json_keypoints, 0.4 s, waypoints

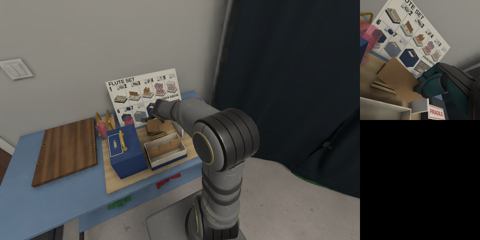R 513 -18 992, 8 -3 -100, 92 -37 8, 0, tips 13 34 104, 17 43 105, 5 43 104. Base. Camera 13 124 1512, 64 -30 -71, -42 -91 0
{"arm": {"points": [503.9, -14.5, 1111.2, 503.9, -14.2, 990.8, 522.4, -21.6, 992.5], "thumb": [13.2, 33.9, 103.6], "index": [17.4, 42.6, 105.2], "middle": [5.4, 43.4, 104.4]}, "base": [0.0, 0.0, 0.000]}

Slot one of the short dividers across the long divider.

{"arm": {"points": [457.3, -9.4, 1118.3, 457.6, -10.1, 997.9, 469.5, -26.0, 999.7], "thumb": [18.7, 69.3, 80.7], "index": [15.4, 16.6, 89.1], "middle": [3.9, 31.4, 97.1]}, "base": [0.1, -0.1, 0.000]}
